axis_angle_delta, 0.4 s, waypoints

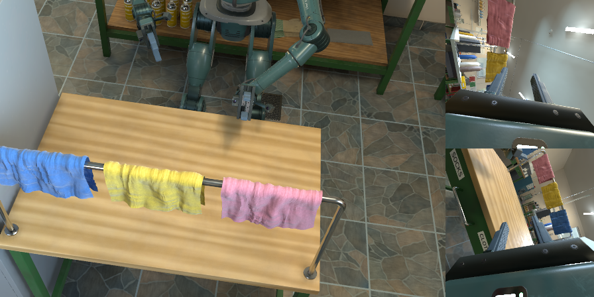R 384 -249 941, 89 44 -11, 18 -12 98, 49. L 672 87 1028, 82 0 57, -57 1 82, 49. Base. Camera 1755 58 2210, -61 -2 -79, -11 99 7

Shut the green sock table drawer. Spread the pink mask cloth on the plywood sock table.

right position: 2.4 1.3 2.0; rotation: 1.00 0.07 0.05 23.2
left position: 0.0 0.0 0.0
base: 0.0 0.0 0.0
